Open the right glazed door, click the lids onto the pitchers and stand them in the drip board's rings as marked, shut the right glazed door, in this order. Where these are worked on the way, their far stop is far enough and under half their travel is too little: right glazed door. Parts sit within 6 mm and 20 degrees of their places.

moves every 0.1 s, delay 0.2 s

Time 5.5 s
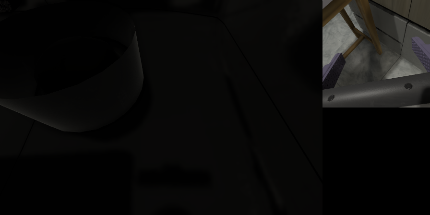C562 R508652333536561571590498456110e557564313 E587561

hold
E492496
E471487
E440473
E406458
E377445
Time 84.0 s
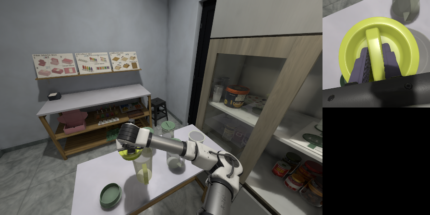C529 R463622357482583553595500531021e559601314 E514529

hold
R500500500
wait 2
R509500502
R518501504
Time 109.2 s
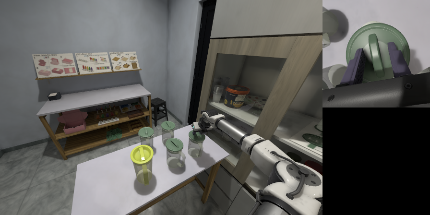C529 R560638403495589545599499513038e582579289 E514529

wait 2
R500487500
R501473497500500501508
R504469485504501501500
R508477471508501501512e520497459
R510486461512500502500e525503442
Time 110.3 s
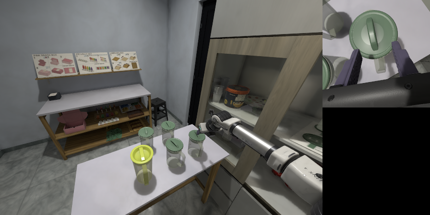C529 R564626386493580559599500512050e593577262 E514529

hold
hold
hold
hold
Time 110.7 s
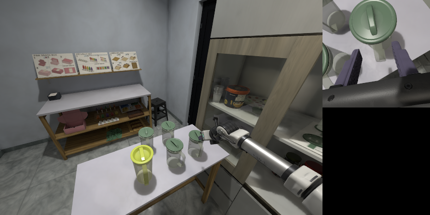C529 R563627381491578563599501513050e594579257 E514529

hold
R501501500
hold
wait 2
R499513502
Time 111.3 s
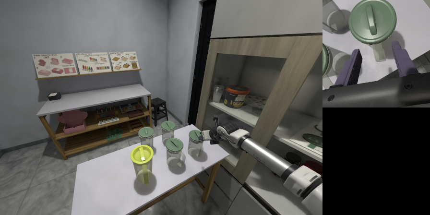C529 R564628381491578562599501513050e594579257 E514529

R498526504
R498535505
R500537504500501499500
R500538502
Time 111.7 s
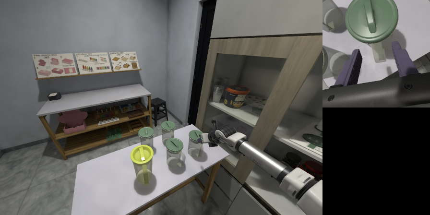C529 R563637382491578562599501513050e594583259 E514529

R499536502
R500535501
R500534501
R500529501
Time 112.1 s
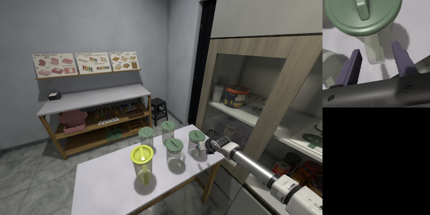C529 R563652383492578562599500513050e594592261 E514529

R500523501
R500514500
hold
hold
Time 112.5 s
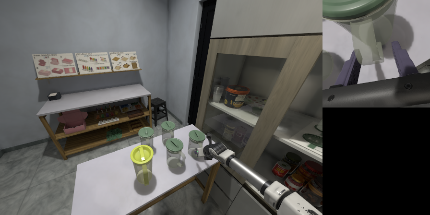C529 R563662383492578562599500513050e593597262 E514529

R500500500500500500460
R500500500500500500460
R500500500500500500460
hold
R500500500500500500463
hold
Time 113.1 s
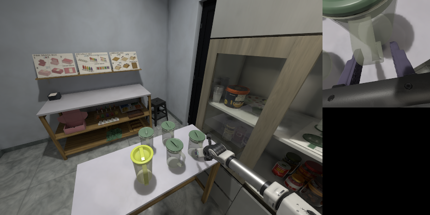C529 R563662383492578563599500513023e593598262 E514529

hold
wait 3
R499484500
R497468501
R492454504500502500500
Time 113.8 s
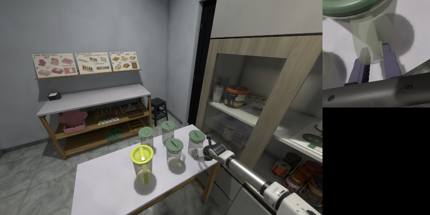C529 R563662383492578562599500513021e593596262 E514529

R485449507500503500500
R481447509500503500500e497469513
R478449509501502500500e495470515
R475451508501502500500e494470514
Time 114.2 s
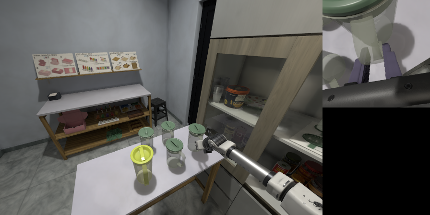C529 R558643385494578562600500510021e593585265 E514529

R471452507500502500500
R468454506
R465457505
R461460503501499501500
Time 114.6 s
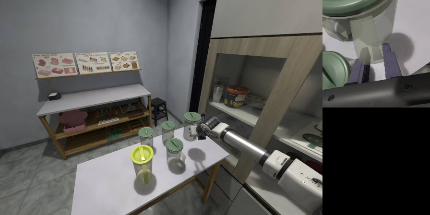C529 R548622388496578562600499506021e589572272 E514529

R457464500501498501500
R453469496501496500500
R450473493500494500500
R449479489500493500500
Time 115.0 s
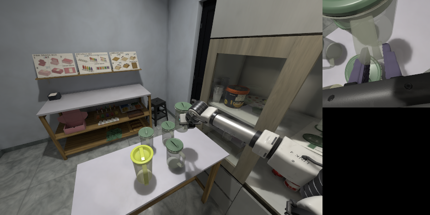C529 R531606389495578562600500508021e584563279 E514529

R448483486501492500500
R448486482501490500500
R448487479500489501500
R448488477500489501500
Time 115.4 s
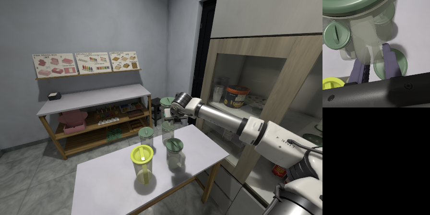C529 R509598383489578562598499519021e579557284 E514529

R449489476500489500500e490500516
R450488474500489500500e490507520
R451488473500489500500e488504520
R452487473500489500500e486495517
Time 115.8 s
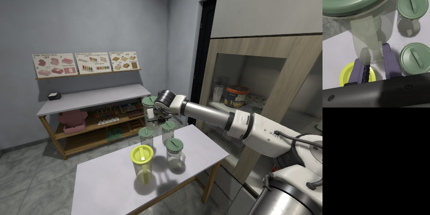C529 R488593373479578559594500534021e575557291 E514529

R454487474500489501500e483490515
R463489478500491501500e486494513
R473491483501494500500e489501513
R485496491500497500500e494505510
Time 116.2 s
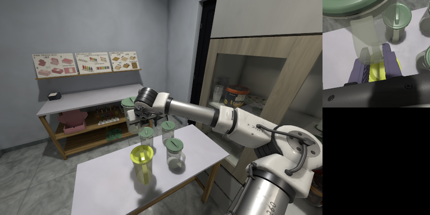C529 R468587362470578554587500549021e568554298 E514529

hold
hold
R500499500501500501500
R500499500
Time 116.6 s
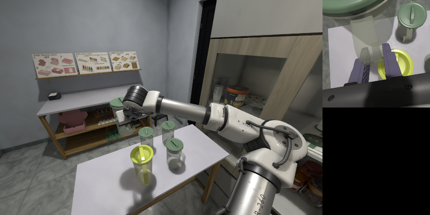C529 R463586359468578553585500552021e567555300 E514529

hold
hold
B503499494
B509497482
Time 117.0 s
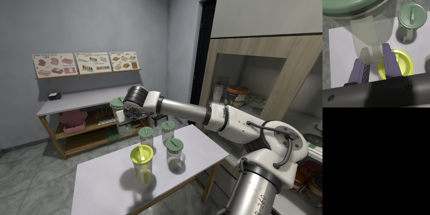C529 R463586359467578554585500552021e567555300 E514529

B516495469
B522493457
B528492447
B532490438
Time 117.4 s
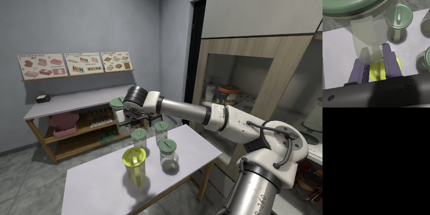C529 R463586359467578554585500552021e567555300 E514529

B535488431
B537487426
B538487424
B538487424
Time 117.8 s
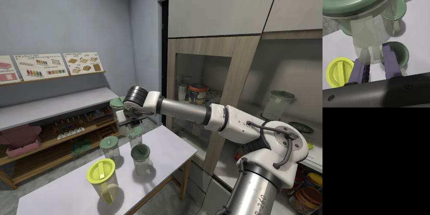C529 R463586359467578554585500552021e567555300 E514529

B537487427
B535488431
B532489438
B527491446
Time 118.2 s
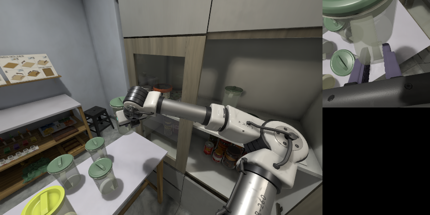C529 R463586359467578553585500552021e567555300 E514529

B522493456
B516495468
B510497481
hold
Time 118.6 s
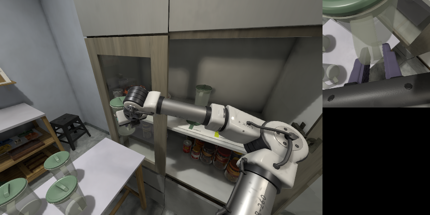C529 R463586359467578553585500552021e566555300 E514529

hold
hold
hold
hold
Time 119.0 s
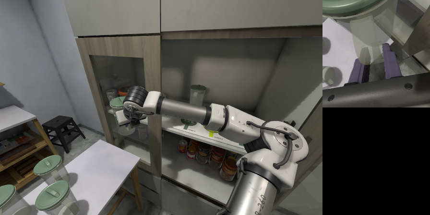C529 R463586359467578554585500552021e567555300 E514529

R510493490500505500500
R520485479500510500500e510496486
R529479470501515500500e514499483
R535477469500517501500e515494476
